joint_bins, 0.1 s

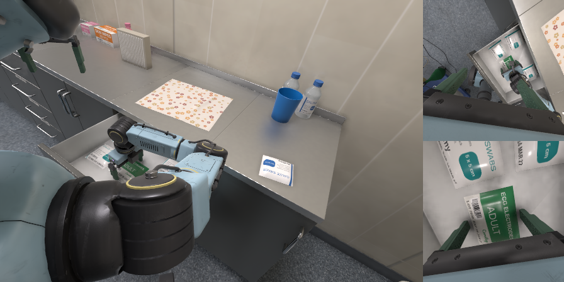R joints 52 31 -71 97 55 -85 15, 444 -118 15, 10 8 -99, 71 -70 1, 110. L joints 116 3 -101 56 -63 98 -128, 515 15 386, 0 0 -100, 0 -100 0, 110. Torso joints 223. Camera -107 -254 656, 70 -24 -67, -22 -97 12

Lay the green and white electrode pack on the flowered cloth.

128 128 128 128 128 128 128 251 128 128 128 128 128 128 128 255 128
